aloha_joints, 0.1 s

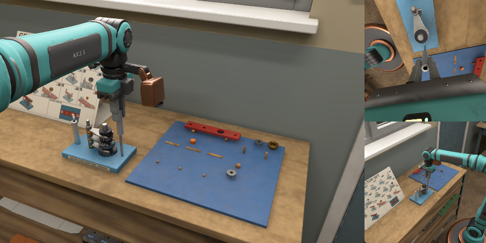R joints 11 -10 107 0 83 96, 543 -93 168, 0 0 -100, 96 -29 0, 17. Base. Camera -205 -327 619, 85 6 -52, 9 -100 3
[0.190, -0.178, 1.867, -0.003, 1.448, 1.673, 0.16, 0.000, 0.000, 0.000]

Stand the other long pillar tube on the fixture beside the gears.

[0.190, -0.175, 1.917, -0.005, 1.395, 1.674, 0.08, 0.000, 0.000, 0.000]
